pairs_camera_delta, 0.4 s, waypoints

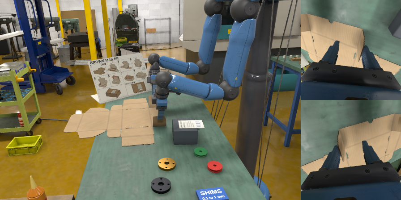R 28 -29 1454, 2 100 -1, 8 -1 -100, 59. L 48 65 1230, -5 71 71, 7 71 -70, 60. Base. Camera 616, -4 -92 -38

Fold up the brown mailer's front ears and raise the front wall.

R: position x=+4 y=+20 z=-39 rotation rx=+4.6 ry=-0.3 rz=+0.5 grip=-8 | L: position x=-3 y=-13 z=+41 rotation rx=-4.9 ry=+0.0 rz=-0.3 grip=-1 | base forward=+0 left=+0 turn_left=+0.0
